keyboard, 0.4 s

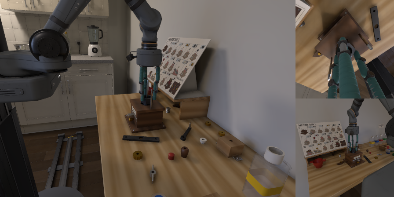R 8 250 687, 0 100 0, 31 0 -95, 47. Base. Camera 381, 1 36 93, 100 -4 0

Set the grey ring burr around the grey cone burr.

> a2 f10 w1 x9
